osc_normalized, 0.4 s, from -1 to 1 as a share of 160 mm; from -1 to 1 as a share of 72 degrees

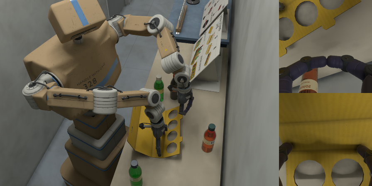R 458 -28 798, 12 5 -99, -34 94 1, 108, tips 0 -63 147, 0 61 147. L 513 121 906, 14 5 -99, 6 100 6, 0, tips 0 9 129, 0 -5 130. Base. Camera 811 -699 1916, -40 58 -72, 85 53 -5

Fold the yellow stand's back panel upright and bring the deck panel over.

[0.000, 0.000, 0.000, 0.000, 0.000, 0.000, -0.79, 0.000, -0.005, -0.006, 0.000, 0.006, -0.007, 0.000, -0.003, -0.007, 0.000, 0.000, 0.000, 1.00, 0.000, 0.000, 0.000, 0.000, 0.000, 0.000, 0.000, 0.000, 0.000]
